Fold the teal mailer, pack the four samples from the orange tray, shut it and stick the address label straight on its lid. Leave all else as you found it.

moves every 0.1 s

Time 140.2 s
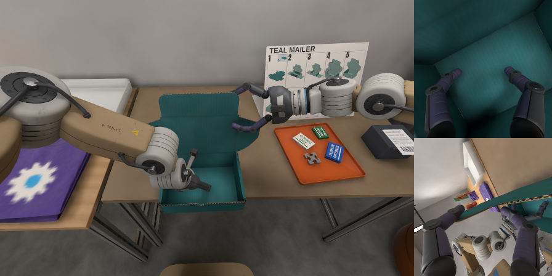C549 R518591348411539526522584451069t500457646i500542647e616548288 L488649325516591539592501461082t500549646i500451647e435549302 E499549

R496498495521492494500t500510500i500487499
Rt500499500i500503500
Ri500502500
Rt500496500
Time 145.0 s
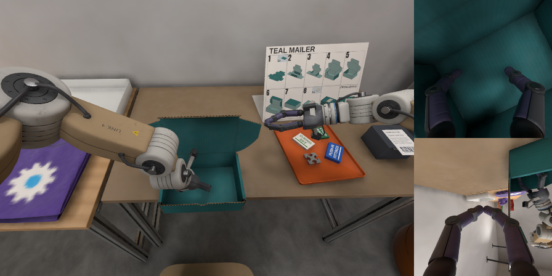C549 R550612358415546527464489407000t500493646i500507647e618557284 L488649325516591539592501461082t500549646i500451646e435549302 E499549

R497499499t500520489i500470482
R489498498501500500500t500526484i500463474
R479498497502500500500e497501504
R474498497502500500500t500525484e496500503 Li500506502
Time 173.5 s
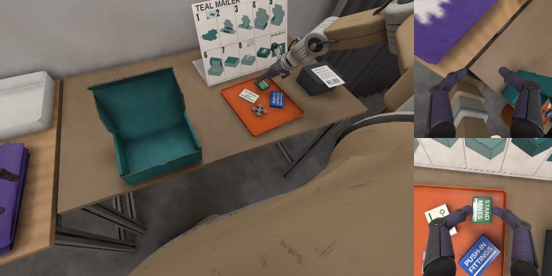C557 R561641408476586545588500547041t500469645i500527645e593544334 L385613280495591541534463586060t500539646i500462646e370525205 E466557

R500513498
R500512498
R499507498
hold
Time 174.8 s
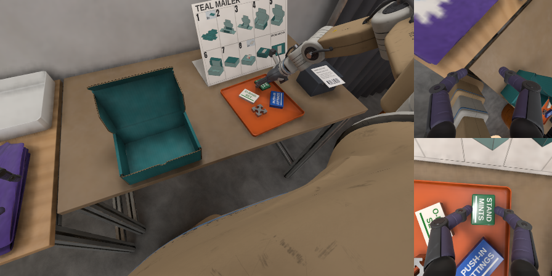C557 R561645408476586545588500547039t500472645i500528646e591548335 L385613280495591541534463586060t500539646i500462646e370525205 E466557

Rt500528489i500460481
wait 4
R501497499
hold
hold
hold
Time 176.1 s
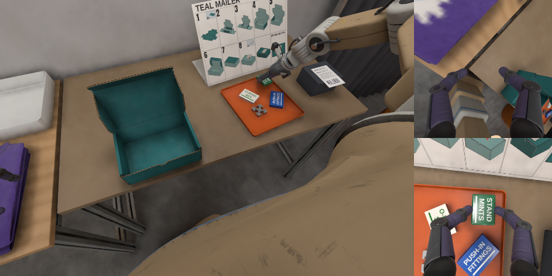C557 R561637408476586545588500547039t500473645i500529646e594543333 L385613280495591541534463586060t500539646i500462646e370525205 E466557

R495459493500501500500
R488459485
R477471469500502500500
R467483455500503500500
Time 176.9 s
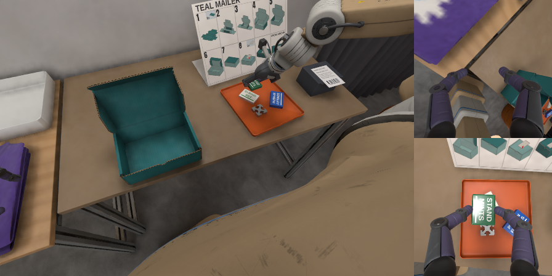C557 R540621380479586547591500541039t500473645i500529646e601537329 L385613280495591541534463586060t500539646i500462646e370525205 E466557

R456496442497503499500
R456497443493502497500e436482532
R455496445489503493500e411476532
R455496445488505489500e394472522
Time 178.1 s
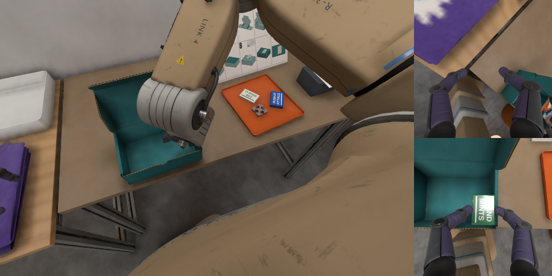C557 R481619325483586548593499536039t500473645i500529646e510522324 L385613280495591541534463586060t500539646i500462646e371525205 E466557

R449500478
R449501479
R455506489
R463512502
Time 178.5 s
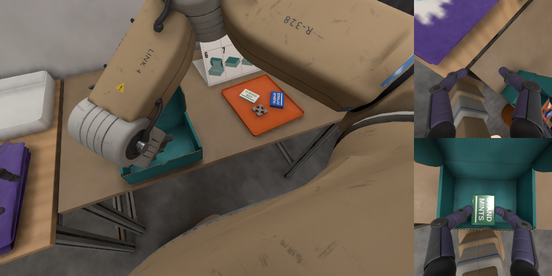C557 R460621317482586548593499536039t500473645i500529646e499527313 L385614280495591541534462586060t500539646i500462646e371525206 E466557

R474519516e498523501
R485524526e503528510
R491526530e507527513
R492524529e508529511
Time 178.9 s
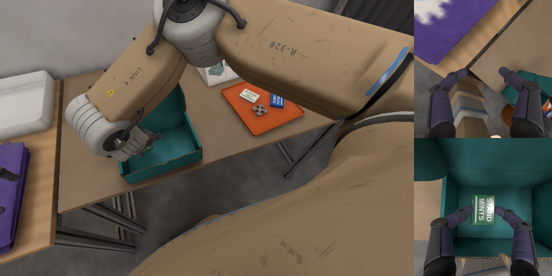C557 R451630326482586548593499537039t500473645i500529646e499537314 L385613280495591541534462586060t500539646i500462646e371525205 E466557

R494523524e508528509
R497522517e506527505
R499519510e505522503
R502515504e504519501
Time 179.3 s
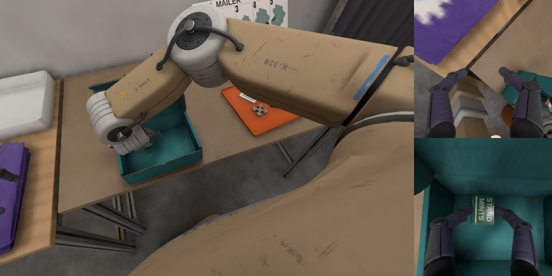C557 R448640333482586548593499537039t500473645i500529646e501548316 L385613280495591541534462586060t500539646i500462646e371525205 E466557

R503513501500500501500
R502511501
R502507500
hold
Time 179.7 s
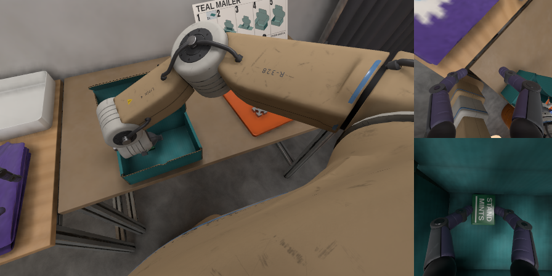C557 R448645333481586548593500537039t500473645i500529646e501552316 L385614280495591541534462586060t500539646i500462646e371525205 E466557

hold
hold
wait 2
R503499500
hold
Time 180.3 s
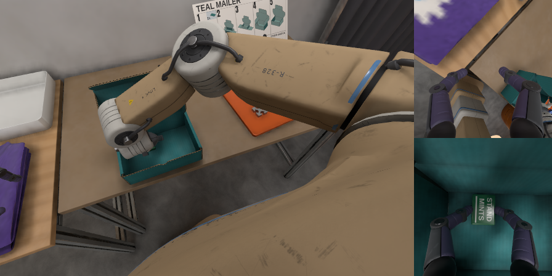C557 R449646333481586548593500537039t500473645i500529646e502552316 L385614280495591541534462586060t500539646i500462646e371525205 E466557

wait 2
R502499500t500514496i500478493
Rt500501500i500499500
Rt500498500i500502500
Rt500496500i500504500
Rt500493500i500505500
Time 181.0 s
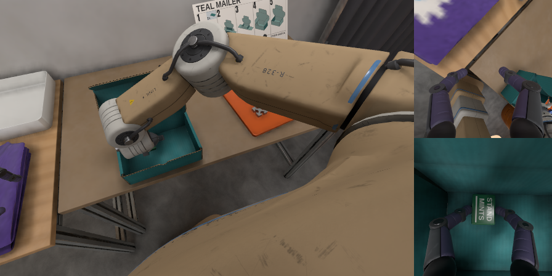C557 R449646334481586548593500537045t500470645i500532646e502552316 L385614280495591541534462586060t500539646i500462646e371525205 E466557

Rt500493500i500505500
Rt500496500i500503500
hold
hold
R501497500
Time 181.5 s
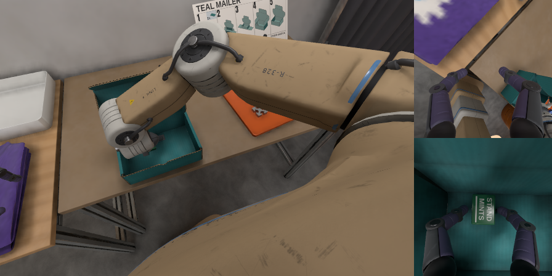C557 R449646334481586548593500537055t500464645i500536646e502552316 L385614280495591541534462586060t500539646i500462646e371525205 E466557

R501492499
R502483499
R504476496
R506472489
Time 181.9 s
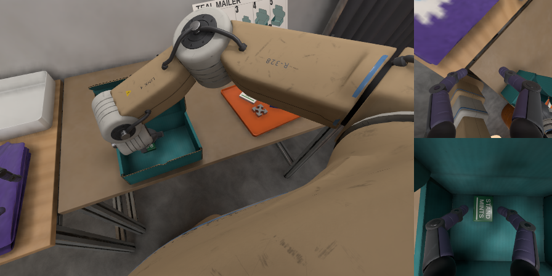C557 R449639332481586548593500537055t500464645i500536646e502548318 L385614280495591541534462586060t500539646i500462646e371525205 E466557

R509471479
R512468471e493476494
R516466467e489465489
R521466467e491456485
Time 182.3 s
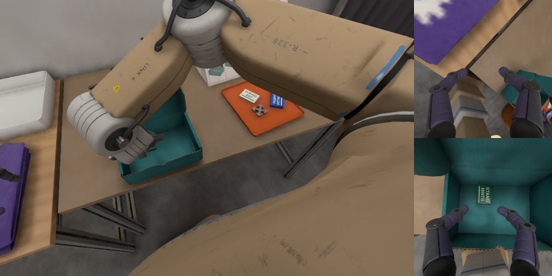C557 R454625320480586548593501537055t500464645i500536646e500537316 L385614280495591541534462586060t500539646i500462646e371525205 E466557

R533473480e497455489
R548485501e510462504
R559494517e522476520
R563497523e528483526
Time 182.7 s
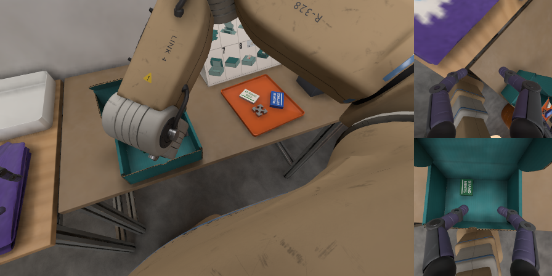C557 R474620322480586548593501537055t500464645i500536646e504522318 L385614281495591541534462586060t500539646i500462646e371525206 E466557

R563498524498503495500e530486525
R562498524496506488500e532486523
R559499528494507484500e542490529
R555499532491505487500e559494535
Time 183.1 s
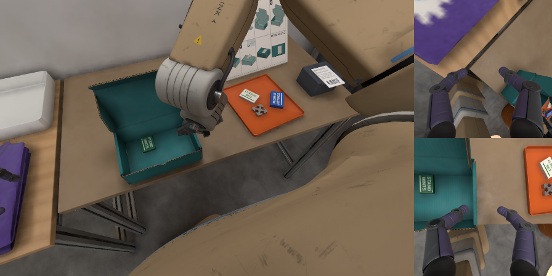C557 R495619331494589545594490532055t500464645i500536646e518516329 L385614280495591541534462586060t500539646i500462646e371525205 E466557

R553500538490502494500e581504540
R549501544492498503500e602511535
R546501547498496509500e612522522
R542501546506495512500e613536505
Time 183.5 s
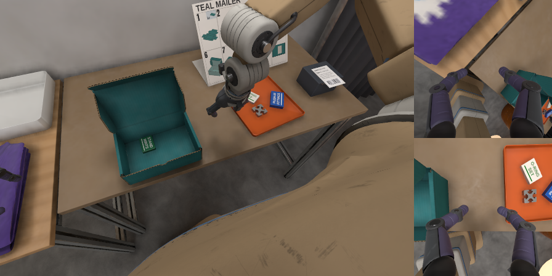C557 R517620351490593536594497535055t500464645i500536646e558520342 L385613280495591541534462586060t500539646i500462646e371525205 E466557

R545500542509500510500t500498500i500502500e602544489
R552497538506511505500e578534480
R558494535500519502500t500496500i500504500e556515477
R559494534494522500500
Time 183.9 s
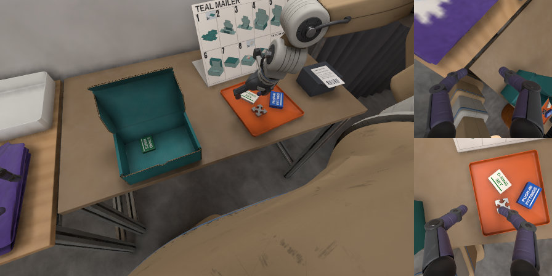C557 R536619365489590542597502522059t500462645i500537646e592533335 L385614280495591541534462586060t500539646i500462646e370526205 E466557

R557496533490522499500t500496500i500504500
R553499531490520499500
R549505528491518499500
R542511523493516499500
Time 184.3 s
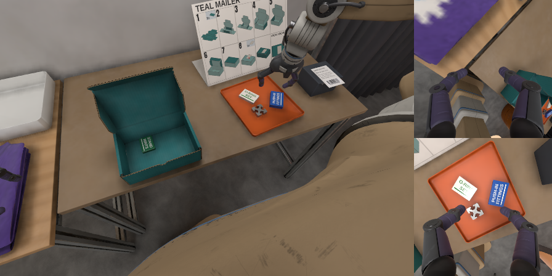C557 R561621380501596529599502490066t500458645i500541646e601535330 L385614280495591541534463586060t500539646i500462646e370526205 E466557

R535513519494513499500t500498500i500502500
R528513516495511499500
R519510511497507499500
R510504505499504499500
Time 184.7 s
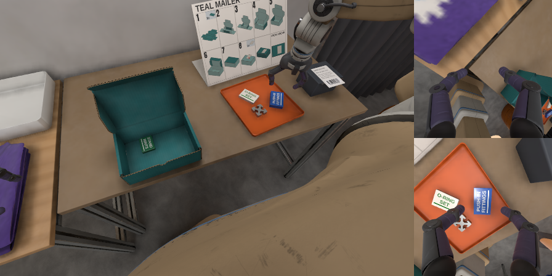C557 R572626386505598522597500477069t500457645i500542646e598536331 L385614280495591541534463586060t500539646i500462646e370525205 E466557

R502499500
hold
hold
hold
hold
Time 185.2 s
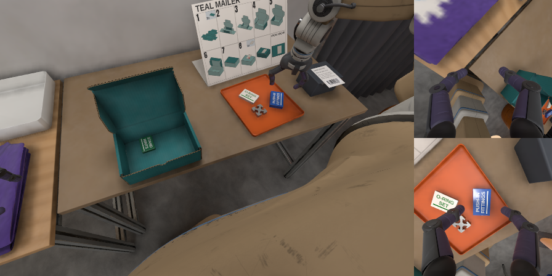C557 R572626386505597522597500476069t500457645i500542646e598536331 L385614280495591541534463586060t500539646i500462646e370525205 E466557

R498498498
hold
R499498498
hold
hold
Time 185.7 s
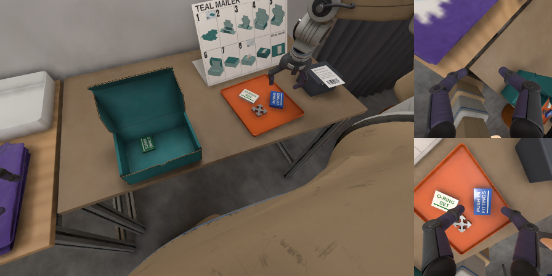C557 R572626386506597522597500476069t500457645i500542646e598536332 L385614280495591541534463586060t500539646i500462646e370525205 E466557

R500510498t500503500i500496500
R501522498500499500500t500506500i500491499
R501528499t500503500i500496500
R501526499t500499501i500502501
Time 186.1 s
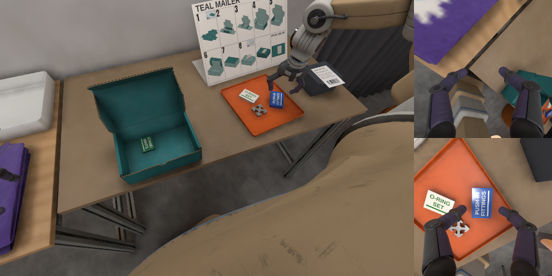C557 R572634386506598521597500477059t500461645i500537646e596539333 L385614280495591541534463586060t500539646i500462646e370525205 E466557

R500522499
R500517498
R500513498i500501500
R500511498
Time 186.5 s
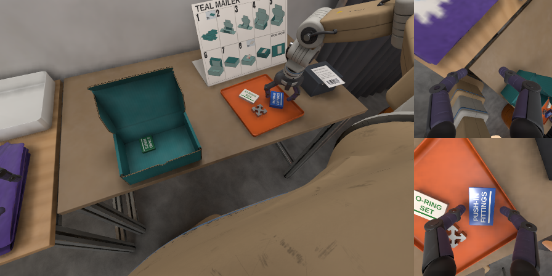C557 R572643386506598521597500477066t500458646i500541647e594542334 L385614280495591541534463586060t500539646i500462646e370525205 E466557

R500506499
hold
hold
R499498498t500506500i500494500
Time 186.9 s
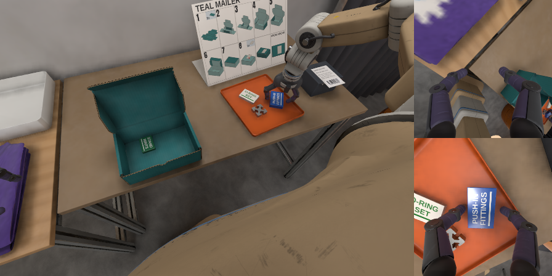C557 R572645386505597522597500477066t500458646i500541647e593543334 L385614280495591541534463586060t500539646i500462646e370525205 E466557

Rt500512500i500488500
R500498499500499500500t500512500i500488500
R500498499t500502499i500498499
Rt500508498i500487497
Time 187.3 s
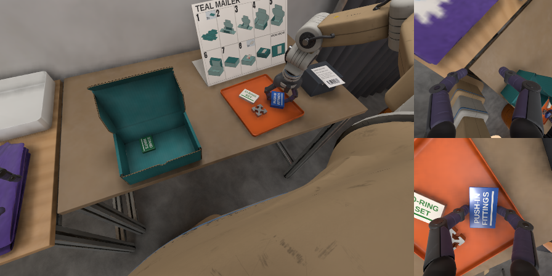C557 R572645386505598522597500478050t500467646i500533647e593543334 L385614280495591541534463586060t500539646i500462646e370525205 E466557

Rt500519494i500471490
Rt500529490i500459483
hold
Rt500530490i500460483
Rt500529490
Ri500459483
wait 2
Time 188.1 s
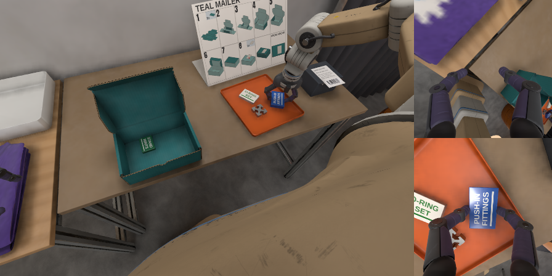C557 R572645386505598522597500478045t500469645i500531646e593543334 L385614280495591541534463586060t500539646i500462646e370525205 E466557

R500488499
R500477499
R500468498
R499463498
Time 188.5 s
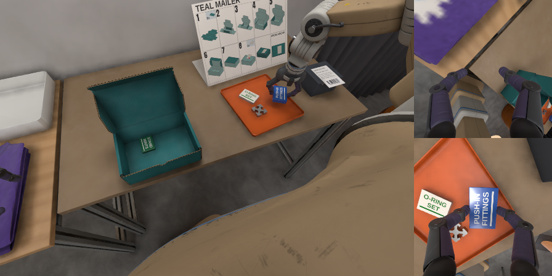C557 R572636386505597522597500478045t500469645i500531646e596540333 L385614280495591541534463586060t500539646i500462646e370525205 E466557

R493459495500498500500
R484459490500495500500
R468470481500489499500
R453483473499483499500
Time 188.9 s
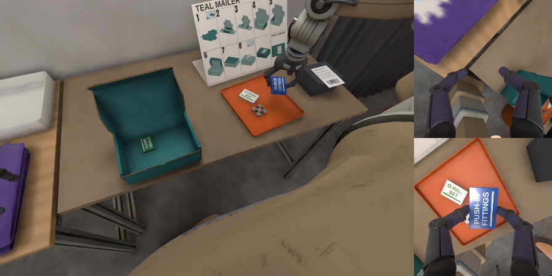C557 R562622381503597523599500489045t500469645i500531646e598536331 L385614280495591541534463586060t500539646i500462646e370525205 E466557

R443492467499480500500
R440495465499479500500e475491514
R439496464499478500500
R439496463500479500500
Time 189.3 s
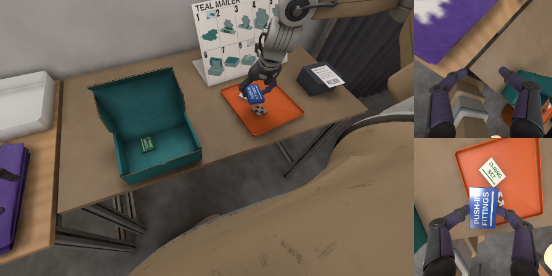C557 R537620367496597522598499520045t500469645i500531646e589532336 L385613280495591541534463586060t500539646i500462646e370525205 E466557

R441497460500482501500
R445497457499486501500
R450496453499492500500e447492512
R453496448499496500500e438485508
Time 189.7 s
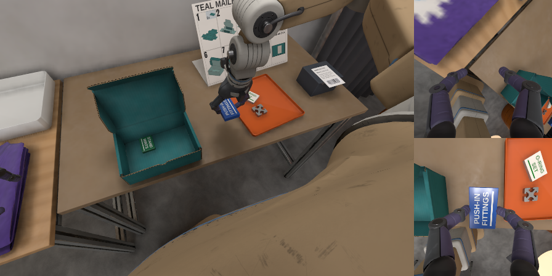C557 R515619348492597522593499536045t500469645i500531646e570530342 L385613280495591541534463586060t500539646i500462646e371525205 E466557

R455496450e434486502
R454497453e431485495
R452499460e432488489
R450499470e438493484
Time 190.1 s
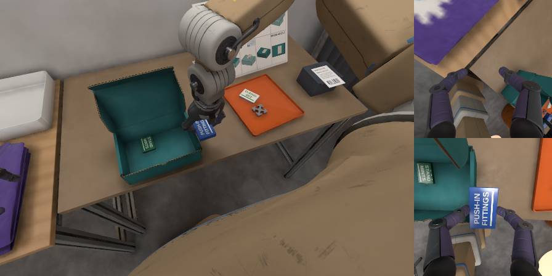C557 R495619331492597521593499537045t500469645i500531646e542524341 L385614280495591541534463586060t500539646i500462646e371525205 E466557

R448499475
R451501478
R458510484
R469521492
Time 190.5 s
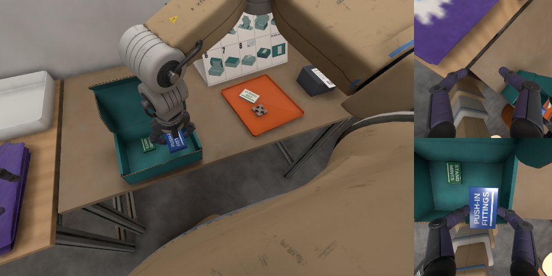C557 R475623323493598521593499536045t500469645i500531646e521526333 L385614280495591541534462586060t500539646i500462646e371525205 E466557

R483530501
R493534507
R499533508
R501528506
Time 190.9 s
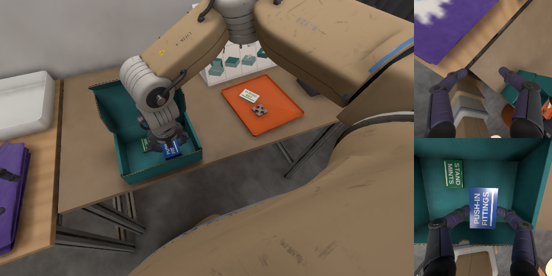C557 R471635325493598520593499536045t500469645i500531646e515536331 L385614280495591541534463586060t500539646i500462646e371525205 E466557

R502521503
R502516501
R502513500
R501511500
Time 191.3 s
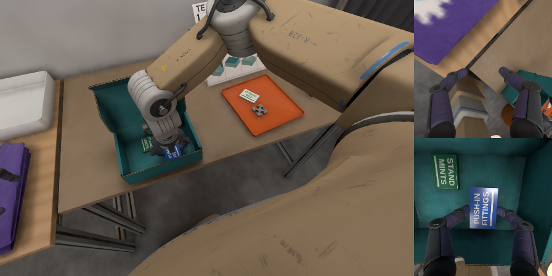C557 R471643326492598521593500537045t500469645i500531646e515542330 L385614280495591541534462586060t500539646i500462646e371525205 E466557

R502507500
hold
hold
hold
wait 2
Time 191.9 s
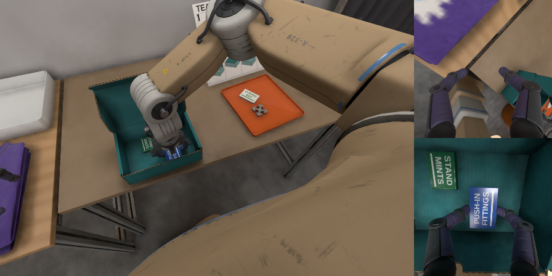C557 R471645326492598521593500537045t500469645i500531646e515544330 L385614280495591541534462586060t500539646i500462646e371525205 E466557

R503498500
hold
R502499500
hold
hold
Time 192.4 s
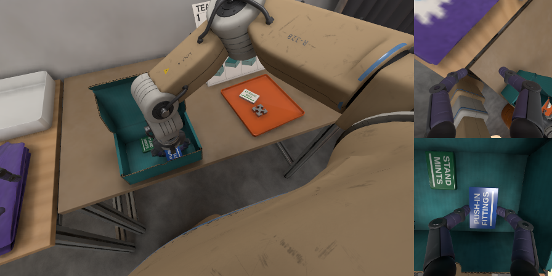C557 R472645326492598521593500537045t500469645i500531646e515544330 L385614280495591541534462586060t500539646i500462646e371525205 E466557

Rt500522493i500468489
Rt500508499i500488498
Rt500499500i500501500
Rt500497500i500503500
Rt500495500i500504500
Rt500494500i500506500
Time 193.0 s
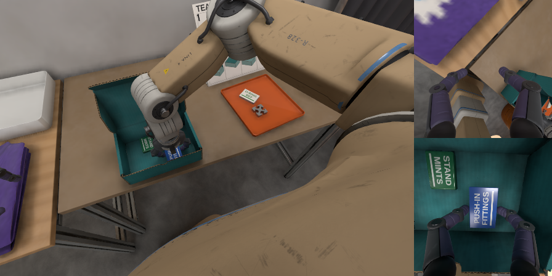C557 R472645326492598521593500537052t500466646i500534646e515544330 L385614280495591541534462586060t500539646i500462646e371525205 E466557

hold
Ri500503500
hold
hold
R502496499
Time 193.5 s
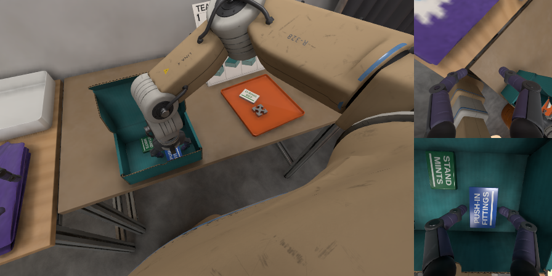C557 R472645326492598521593500537061t500461646i500538646e515544330 L385614280495591541534462586060t500539646i500462646e371525205 E466557

R502488499
R501479499
R502472498
R503466495
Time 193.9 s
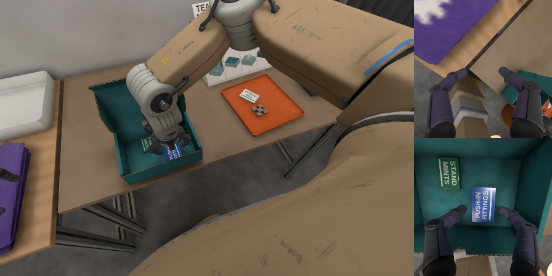C557 R472638325492597521593500537061t500461646i500538646e516539331 L385614280495591541534462586060t500539646i500462646e371525205 E466557

R506461493
R510458493
R524464500e518471507
R541477510e532474513
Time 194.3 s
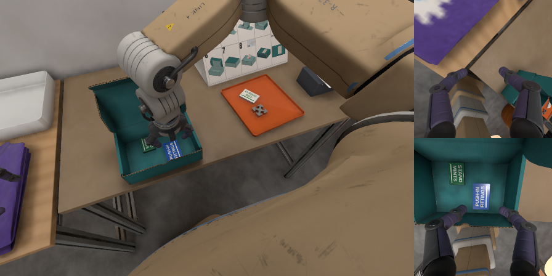C557 R474623323491597521593500537061t500461646i500538646e521527333 L385614280495591541534462586060t500539646i500462646e371525205 E466557

R554488519e547482519
R559495524
R557498529
R555499535
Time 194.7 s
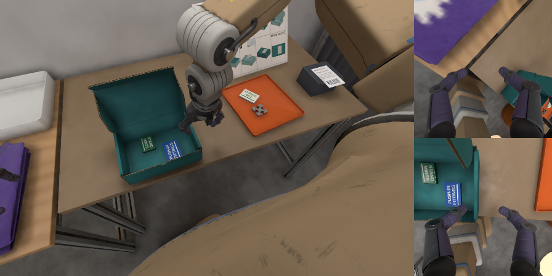C557 R499619333491597521593500537061t500461646i500538646e544522341 L385614280495591541534462586060t500539646i500462646e371525205 E466557

R549500541
R544501545
R542501547
R541501544
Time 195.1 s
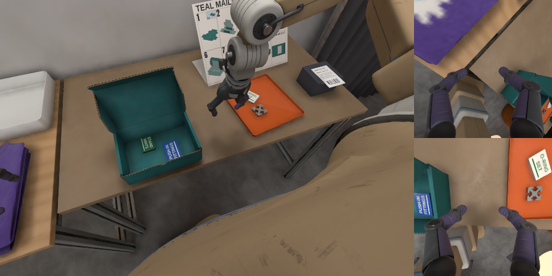C557 R518620352492598520593500537061t500461646i500538646e570525342 L385613280495591541534462586060t500539646i500462646e371525205 E466557

R542504534502498500500
R544507525504496501500
R544508519504495502500e546520483
R541507516504495502500e540520482
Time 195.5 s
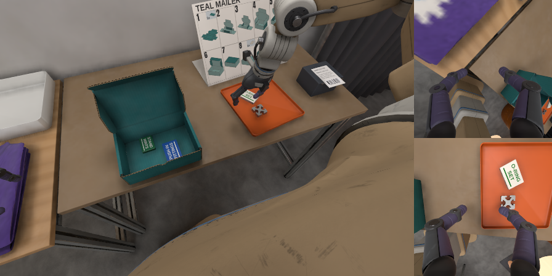C557 R536623364489597523591501541061t500461646i500538646e590531336 L385613280495591541534462586060t500539646i500462646e371525205 E466557

R537507515504496501500e533515482
R531505513503496501500
R527504511503496501500
R522503509
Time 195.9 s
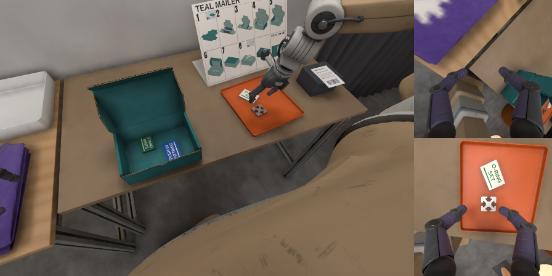C557 R549626370486595526589501546061t500461646i500538646e603537328 L385614280495591541534463586060t500539646i500462646e370526205 E466557

R513501504502499500500
R504499500
hold
hold
